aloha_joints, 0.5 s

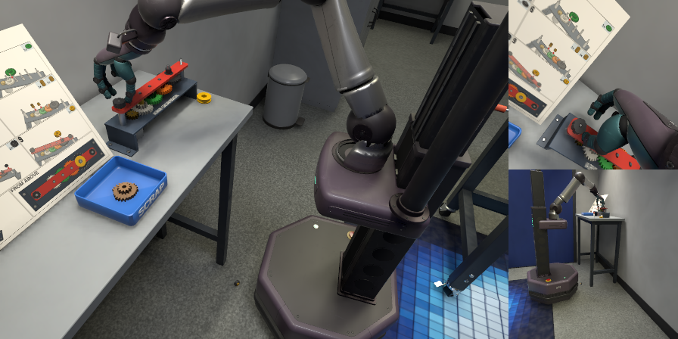R joints 22 39 70 79 -69 64 60, 643 170 940, 1 0 -100, 99 -10 1, 32, tips 16 24 124, 24 71 125, 6 71 125, -10 40 66, -22 39 59. Torso joints 492. Base. Camera 228 742 1357, 11 -72 -68, -96 -25 10
[0.382, 0.686, 1.216, 1.384, -1.207, 1.113, 1.052, 0.33, 0.016, 0.024, 0.124, 0.024, 0.071, 0.125, 0.006, 0.071, 0.125, -0.010, 0.040, 0.066, -0.022, 0.039, 0.059, 0.492, 0.000, 0.000, 0.000]

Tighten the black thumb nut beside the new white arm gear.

[0.556, 0.978, 1.579, 1.328, -1.028, 1.057, 0.034, 0.34, 0.015, 0.023, 0.124, 0.024, 0.071, 0.125, 0.006, 0.071, 0.125, -0.010, 0.041, 0.066, -0.021, 0.039, 0.058, 0.491, 0.000, 0.000, 0.000]
